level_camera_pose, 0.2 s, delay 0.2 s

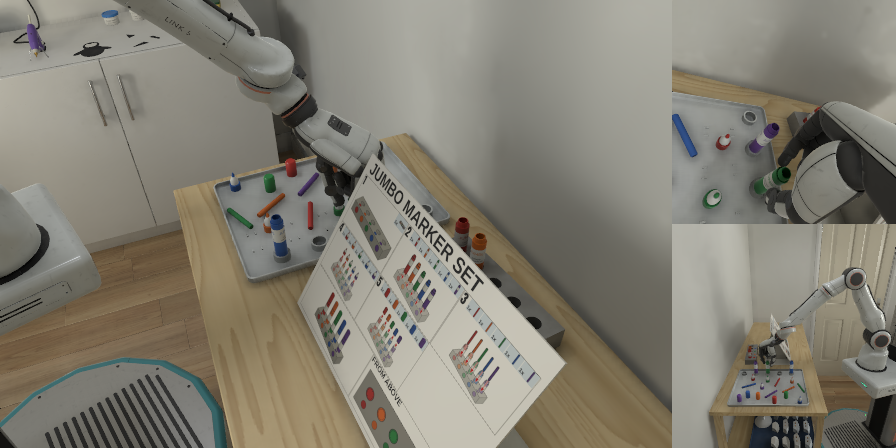R -3 621 820, 0 100 0, 97 0 -26, 20, tips 21 38 176, 23 95 178, 8 62 105, -14 57 94, -30 55 85. Base. Camera 715, -4 64 77, 100 6 0
R499655455500600500597500474020t500500500i500500500m500500500r500500500l500500500 B500500500

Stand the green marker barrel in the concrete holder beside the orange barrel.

R499655455500600500597500474008t500508501i500491500l501500500
